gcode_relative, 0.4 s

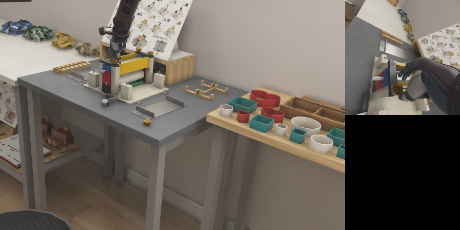R 457 20 970, 0 -1 -100, 33 94 -1, 28, tips -2 17 103, 20 57 105, 5 57 105, -8 34 55, -18 32 49. Base. Camera -285 -1295 1415, 57 71 -40, 80 -60 8

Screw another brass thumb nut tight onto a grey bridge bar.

G91 G1 X-15.1 Y-32.6 Z1.2 A-0.1 B-0.1 C0.0 S21.8
M100 (thumb) 2.4 0.9 0.1
M100 (base) -0.1 0.1 0.1
